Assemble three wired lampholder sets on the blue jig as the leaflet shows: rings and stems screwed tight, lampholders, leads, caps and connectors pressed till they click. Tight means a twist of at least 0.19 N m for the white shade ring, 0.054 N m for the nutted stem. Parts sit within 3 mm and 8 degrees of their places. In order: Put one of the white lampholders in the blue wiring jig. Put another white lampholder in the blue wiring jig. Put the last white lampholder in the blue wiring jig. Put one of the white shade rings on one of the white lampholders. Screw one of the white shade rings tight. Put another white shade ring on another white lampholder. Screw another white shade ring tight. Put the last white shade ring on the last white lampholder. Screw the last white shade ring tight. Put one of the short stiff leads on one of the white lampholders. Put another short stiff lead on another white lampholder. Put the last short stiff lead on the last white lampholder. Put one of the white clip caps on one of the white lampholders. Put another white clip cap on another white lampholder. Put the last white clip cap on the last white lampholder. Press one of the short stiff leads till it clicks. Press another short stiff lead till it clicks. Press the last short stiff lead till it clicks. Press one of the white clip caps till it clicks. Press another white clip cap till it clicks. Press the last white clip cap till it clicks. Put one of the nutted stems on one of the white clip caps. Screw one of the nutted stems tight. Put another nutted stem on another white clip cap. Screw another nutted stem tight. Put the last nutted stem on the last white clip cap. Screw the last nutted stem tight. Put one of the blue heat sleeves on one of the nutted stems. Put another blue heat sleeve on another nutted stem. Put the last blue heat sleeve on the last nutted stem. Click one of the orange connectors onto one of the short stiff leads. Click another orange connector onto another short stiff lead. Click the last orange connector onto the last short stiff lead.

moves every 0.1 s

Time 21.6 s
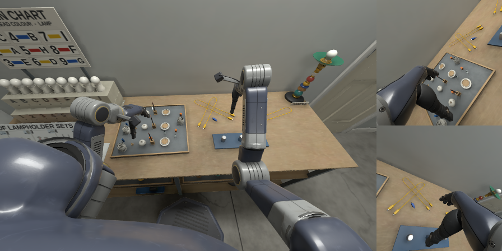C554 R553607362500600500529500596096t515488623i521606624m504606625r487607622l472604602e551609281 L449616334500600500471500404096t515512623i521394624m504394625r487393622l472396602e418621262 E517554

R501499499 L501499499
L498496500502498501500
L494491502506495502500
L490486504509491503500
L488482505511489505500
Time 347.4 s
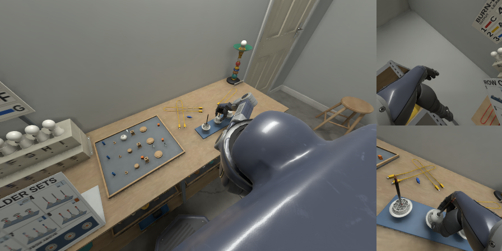C549 R552659407477596488454500589020t515522624i515570625m507545563r490543556l478542551e542614324 L356579217426562475564577499096t515512623i521394624m504394625r487393622l472396602e431625179 E457549

R500499499t500499500i500499500
R500498499t500498500i500501500
Rt500497500i500503500
R500498499t500496500i500504500
R500496499t500493500i500508500m500499503r500499502l500499501
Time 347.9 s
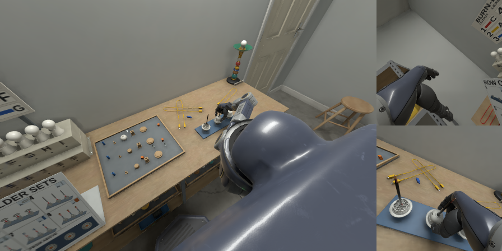C549 R552658407477596487454500589026t515518624i515575625m507545563r490543556l478542551e542614324 L356579217426562475564577499096t515512623i521394624m504394625r487393622l472396602e431625179 E457549

R500485499m500499506r501496504l501497503
R500473499r500499505l501497504
R500462499m500500506r500499503l500499504
R500457499m500500506r500500506l500500503
R500456499
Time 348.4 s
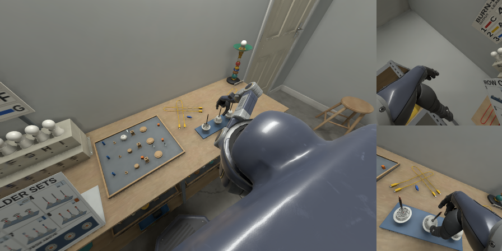C549 R552641407477597488454500589033t515513624i515580625m507544572r490540563l478540556e542612326 L356579217426562475564577499096t515512623i521394624m504394625r487393622l472396602e431625179 E457549

R500459499r500500504l501500502
R500467499r500500502
R500476499l500500502
R500487498l500500502
Rm500500501
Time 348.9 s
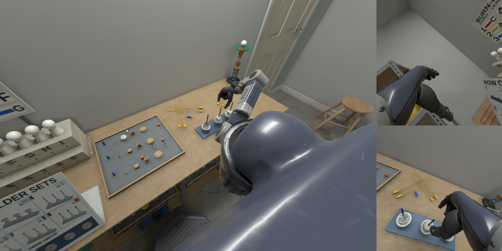C549 R551628406477597488454500589034t515513624i515580625m506544574r490540566l478539559e543608330 L356579217426562475564577499096t515512623i521394624m504394625r487393622l472396602e431625179 E457549

hold
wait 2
B500500501
B500500511
B499501529
B499501545
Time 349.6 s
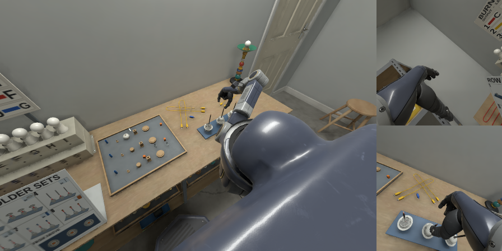C549 R551628406477596487454500589034t515513624i515580625m506544574r490540566l478540559e542608330 L356579216426562475564577499096t515512623i521394624m504394625r487393622l472396602e431625178 E457549

R499498498 B499501551
B499501546
B499501532
B499500514
hold
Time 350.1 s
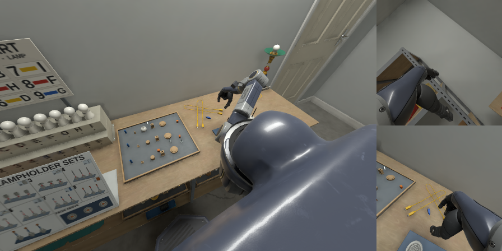C549 R552628407477597487454501589034t515513624i515580625m506544574r490540566l478540559e543608331 L356579217426562475564576499096t515512623i521394624m504394625r487393622l472396602e432625179 E457549

hold
hold
hold
hold
hold
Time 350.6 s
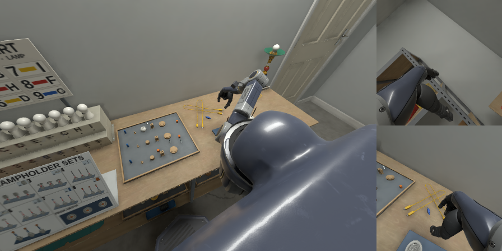C549 R552628407477596487454500589034t515513624i515580625m506544574r490540566l478540559e543608330 L356579217426562475564576499096t515512623i521394624m504394625r487393622l472396602e431625179 E457549

hold
R486503497t500501500i500499500
R469507495500499500500
R457510494
R451512493500499500500
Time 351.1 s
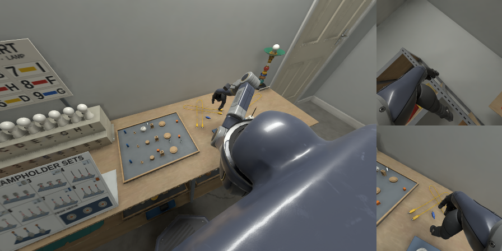C549 R540631405477596487453501588033t515514624i515579625m506544574r490540566l478540559e537612327 L356579217426562475564577499096t515512623i521394624m504394625r487393622l472396602e431625179 E457549

R448513492500499500500
R448513492500498500500
R449513493
R449513493501499501500
R448513493501499501500
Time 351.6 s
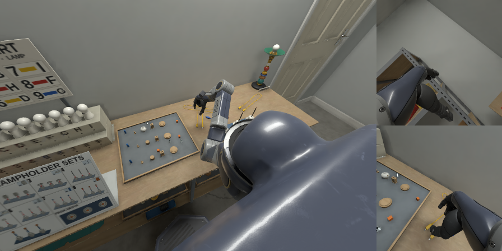C549 R512639401477597487451500587033t515514624i515579625m506544574r490540566l478540559e526620317 L356579216426562475564577499096t515512623i521394624m504394625r487393622l472396602e431625179 E457549

R448513493500499500500
R448513493500498500500
R449513493
R449513493
R449513493500499500500
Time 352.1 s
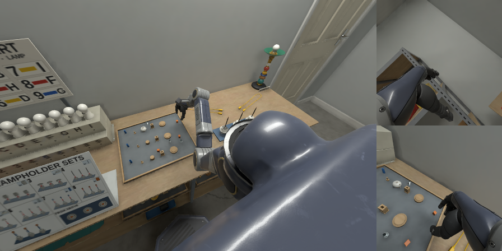C549 R483646398478597486449501586033t515514624i515579625m506544574r490540566l478540559e518622311 L356579216426562475564576499096t515512623i521394624m504394625r487393622l472396602e432625179 E457549

R448513493501498500500
R449513493
R449513492500499501500
R449512493500499501500
R448512493501499500500
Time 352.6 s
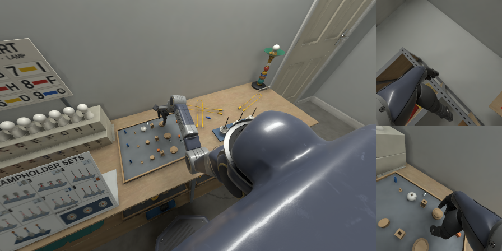C549 R455654394478596485446500584033t515514624i515579625m506544574r490540566l478540559e511621310 L357579216426562475564576499096t515512623i521394624m504394625r487393622l472396602e432625179 E457549

R449513493501499500500
R451512494
R454511494500499500500
R463509495501498500500
R474506496
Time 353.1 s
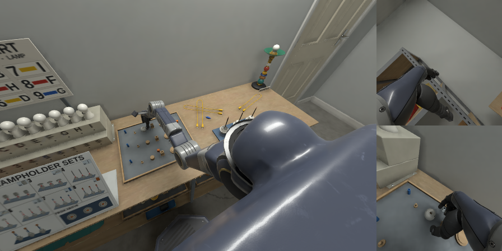C549 R429661390479597485444501583033t515514624i515579625m506544574r490540566l478540559e501615313 L357579216426562475564576499096t515512623i521394624m504394625r487393622l472396602e432625179 E457549

R487503497
R497500499
hold
hold
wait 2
R502500500
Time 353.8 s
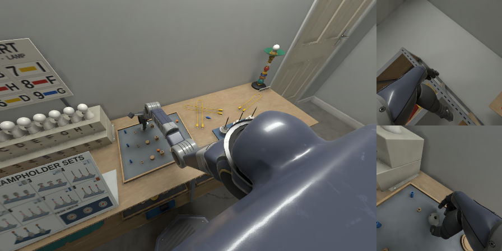C549 R426662390479597486444500583033t515514624i515579625m506544574r490540566l478540559e499614313 L357579216426562475564576499096t515512623i521394624m504394625r487393622l472396602e432625179 E457549

hold
hold
R502499500
hold
hold
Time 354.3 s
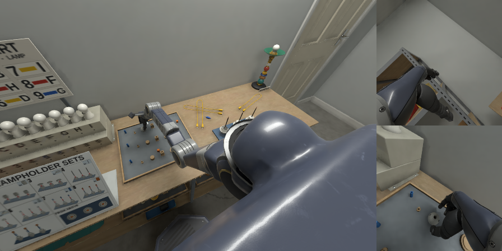C549 R426662390479597486444500583033t515514624i515579625m506544574r490540566l478540559e499614314 L357579216426562475564576499096t515512623i521394624m504394625r487393622l472396602e432625179 E457549

R500508500
R500517501499500501500
R500519501
R501515500
R501509499
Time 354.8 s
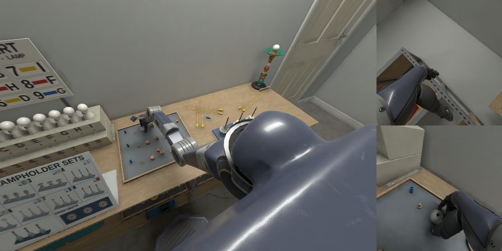C549 R426670390478596485444500583033t515514624i515579625m506544574r490540566l478540559e499613315 L357579216426562475564576499096t515512623i521394624m504394625r487393622l472396602e432625179 E457549

hold
hold
hold
Rt500504500i500496500
Rt500507500i500493500
Rt500505500i500495500m500499499r500500499
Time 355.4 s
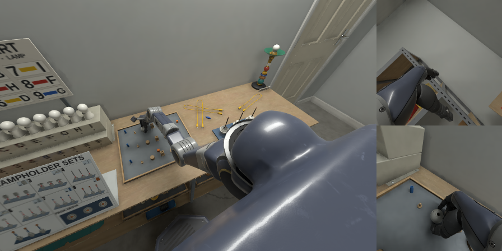C549 R426670390478596485444500583026t515518624i515575626m506544574r490540566l478540559e499613315 L357579216426562475564576499096t515512623i521394624m504394625r487393622l472396602e432625179 E457549

Rt500502500i500497500m500499500r500500501
Rt500504500i500495500r500500501
Ri500496500
Rt500504500
Rt500503499i500496499m500500499r500500499
Rt501507498i501491498m500500497r500500497l501500498
Rt501508498
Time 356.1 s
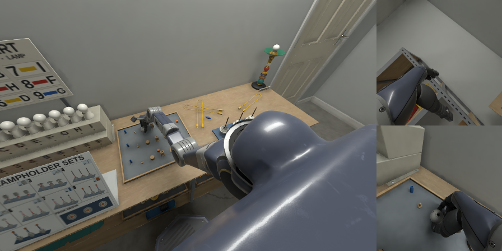C549 R426670390478596485444500583020t515521624i515570625m507543573r490540566l479540559e499613315 L357579216426562475564576499096t515512623i521394624m504394625r487393622l472396602e432625179 E457549

R501497500t501509498i501491498m500500497r500500497l501500497
R501484500t500509499m500500497r500500497
R501470500m500500497r500500497l500500498
R501467499m500500497r500500497l500500498
R501472499
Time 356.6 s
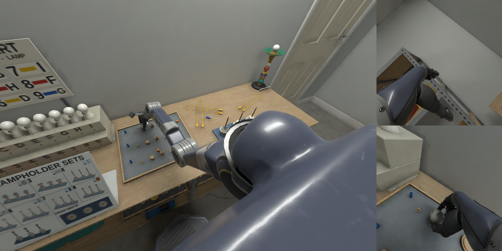C549 R426660390478596485444500583020t515522624i515570625m507543568r490540561l479540555e499613314 L357579216426562475564576499096t515512623i521394624m504394625r487393622l472396602e432625179 E457549

R501483499m500500497r500500497l500501498
hold
Rm500500497r500501497l500501498
hold
B500499499
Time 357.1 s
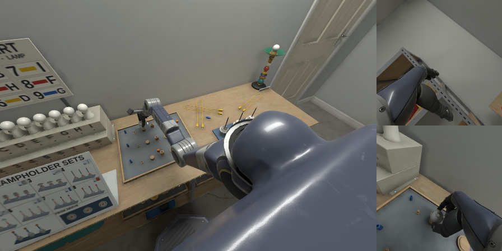C549 R426656390478596485444500583020t515522624i515570625m507543564r490541557l478541552e499613314 L357579216426562475564576499096t515512623i521394624m504394625r487393622l472396602e432625179 E457549

Rm500501499r499501499l500501499 B499492492
B496480480
B493466466
R506500503m500501499r500502499 B490454454
B488446445
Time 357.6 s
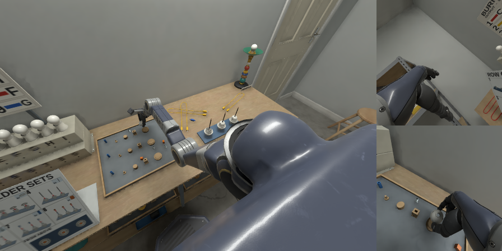C549 R427656391478596485444500583020t515522624i515570625m507545563r490542556l478542551e496613313 L358580217426562475565576499096t515512623i521394624m504394625r487393622l472396602e431625176 E457549

B486442441
B486442441
B488447446
B490455453
B492466464
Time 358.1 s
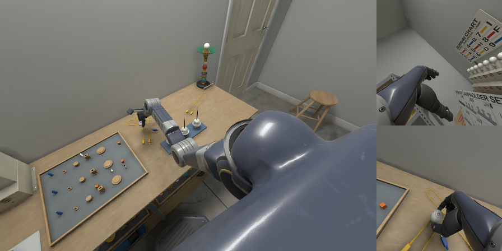C549 R425656390478596485444500583020t515522624i515570625m507545563r490543556l478542551e495613312 L356579216426562475564577499096t515512623i521394624m504394625r487393622l472396602e430625175 E457549

B495479478
hold
hold
hold
hold
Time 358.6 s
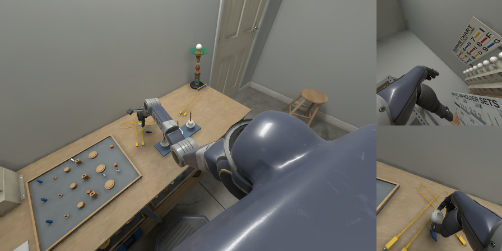C549 R426656391478596485444500583020t515522624i515570625m507545563r490543556l478542551e500613315 L357580216426562475565576499096t515512623i521394624m504394625r487393622l472396602e433625179 E457549

hold
hold
hold
hold
hold
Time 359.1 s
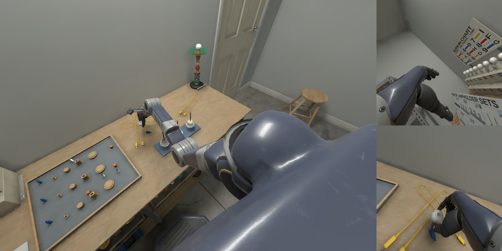C549 R426656390478596485444500583020t515522624i515570625m507545563r490543556l478542551e499613314 L357579216426562475564576499096t515512623i521394624m504394625r487393622l472396602e432625179 E457549

hold
E504501
E524503
E555508
E586512
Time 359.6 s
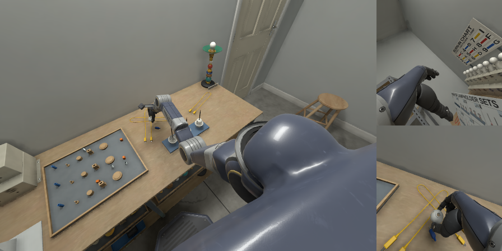C550 R448656399476596488456500590020t515522624i515570625m507545563r490543556l478542551e510613314 L356579236423562485564576490096t515512623i521394624m504394625r487393622l472396602e426624189 E464550

E602514
E598513
E573510
hold
hold
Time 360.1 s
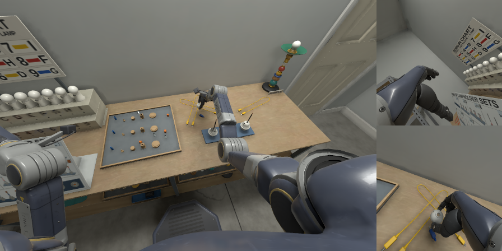C553 R521655408473596499496500600020t515522624i515570625m507545563r490543556l478542551e543611305 L371578296424562518554576465096t515512623i521394624m504394625r487393622l472396602e415623224 E488554

hold
hold
hold
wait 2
R505492488500498500500
R510483476500495500500
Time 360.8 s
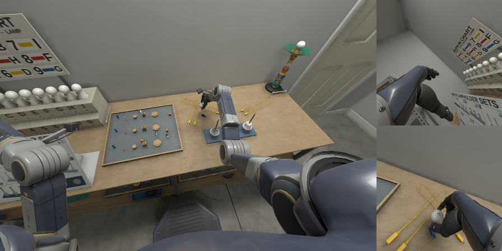C554 R524652404474596498495500600020t515522624i515570625m507545563r490543556l478542551e544613303 L371578297424562518554576465096t515512623i521394624m504394625r487393622l472396602e415623225 E489554

R514476467500493500500
R516473462500491500500
R516472460500490500500
R517471459500491500500
R517471459499491500500
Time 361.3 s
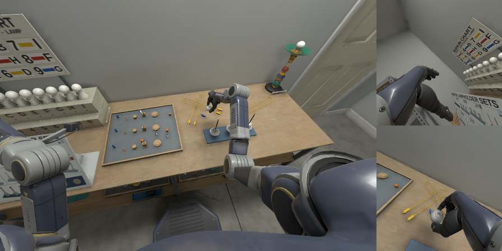C554 R532638384475597496479499598020t515522624i515570625m507545563r490543556l478542551e548621292 L371578297424562518554576465096t515512623i521394624m504394625r487393622l472396602e415623225 E489554

R517471460499490500500
R516472461499490500500
R515475463499491500500
R512479471499493501500
R508485479499495501500
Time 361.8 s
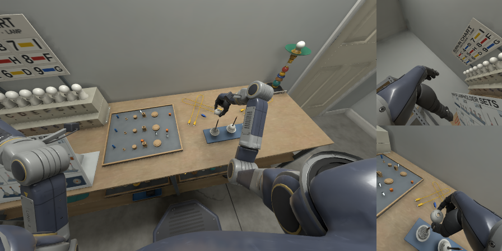C554 R540625366475597492465499594020t515522624i515570625m507545563r490543556l478542551e552623288 L371578297424562518554576465096t515512623i521394624m504394625r487393622l472396602e415623225 E489554

R505492488499497500500
R502497495
hold
hold
R501507493499501500500
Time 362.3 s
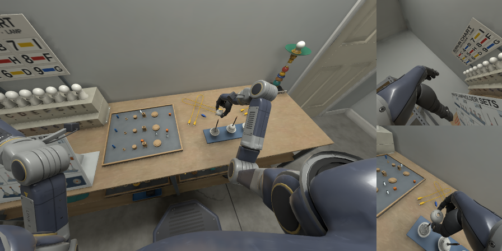C554 R541624364476597490464500593020t515522624i515570625m507545563r490543556l478542551e552623288 L371578297424562518554576465096t515512623i521394624m504394625r487393622l472396602e415623225 E489554

R501515487
R500520489
R500520495
R500521499
R500522500500501500500
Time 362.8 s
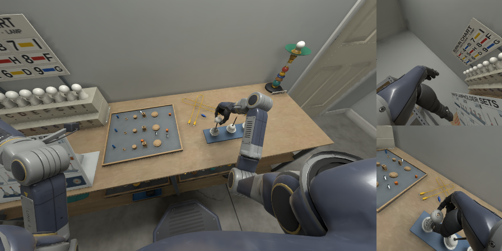C554 R541635361476596490464501593020t515522624i515570625m507545563r490543556l478542551e552627280 L371578297424562518554576465096t515512623i521394624m504394625r487393622l472396602e415623225 E489554

R500524500
R501528499
R501532499
R500533500
R500527500
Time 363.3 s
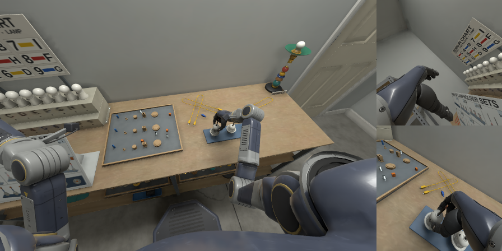C554 R541652361476596489465501594020t515522624i515570625m507545563r490543556l478542551e551629273 L371578297424562518554576465096t515512623i521394624m504394625r487393622l472396602e415623225 E489554

R500520499
R500513499
R500508499
R500504499
hold
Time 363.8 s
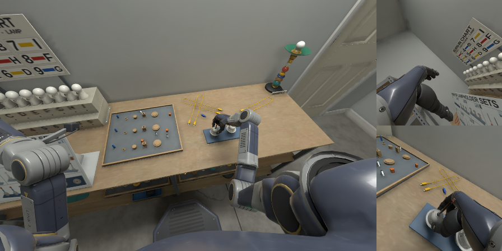C554 R541657361476596490465501594020t515522624i515570625m507545563r490543556l478542551e551630270 L371578297424562518554576465096t515512623i521394624m504394625r487393622l472396602e415623225 E489554

hold
R501500499t500504499i500496499
R501499499t500499500i500499500
Rt500498500i500501500
R501498499t500497500i500503500
Rt500496500i500504500
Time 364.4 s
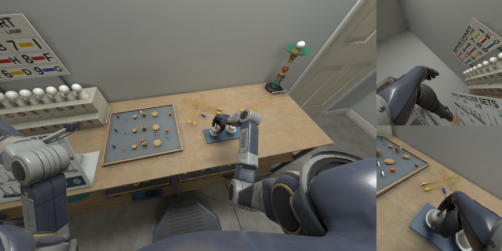C554 R541657361476596490465501594024t515519624i515573625m507545563r490543556l478542551e551630270 L371578297424562518554576465096t515512623i521394624m504394625r487393622l472396602e415623225 E489554

R500497499t500493500i500508500m500499503r500499502l500499501
R500488499m500499507r500497503l501498505
R500477500m500498507r500499505l500499503
R500467500m500499507r500499503l501498504
R500462500m500500505r500501504l501498503
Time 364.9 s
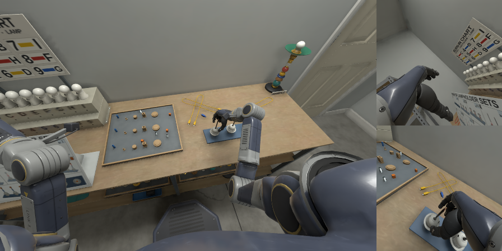C554 R541646361476597490465501594033t515513624i515580625m507543571r490541561l478539556e551629273 L371578297424562518554576465096t515512623i521394624m504394625r487393622l472396602e415623225 E489554

R501462499r500500504
R501465499l500500502
R500472499r500500502
R500480499m500500501r500500502l500500501
R501489499l500500501
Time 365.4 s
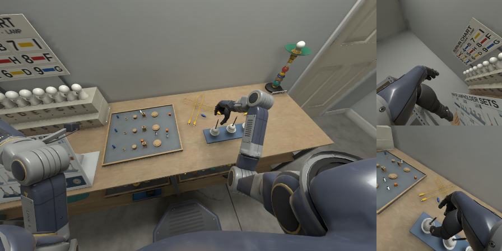C554 R541631361476597490465501594034t515513624i515580625m507543574r490541565l479539559e552626281 L371578297424562518554576465096t515512623i521394624m504394625r487393622l472396602e415623225 E489554

Rr500499501
Rr500499501
hold
Ri500501500
Rt500498501i500504501
Rt500490501i500512501
Rt500481500i500519500
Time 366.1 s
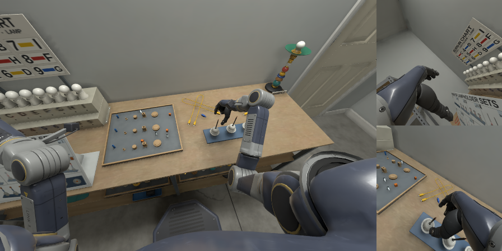C554 R541631361476596490465501594044t515507625i515588626m507543574r490540566l478539559e552626282 L371578297424562518554576465096t515512623i521394624m504394625r487393622l472396602e415623225 E489554

Rt500479498i500520498
Rt501485497i501513497
hold
Ri500503499
hold
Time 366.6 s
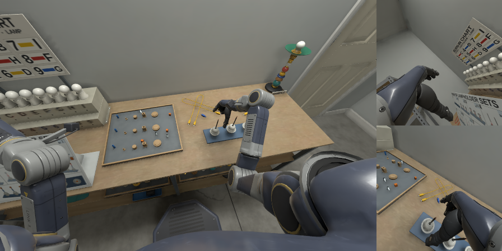C554 R541631361476596490465501594070t515488623i515603625m507543574r490540566l478539559e552626282 L371578297424562518554576465096t515512623i521394624m504394625r487393622l472396602e415623225 E489554

hold
hold
R500499500501495499500t500513502i500494502
R499499500502490498500t500517500i500489502
R499499500503486496500t500517494i500488501
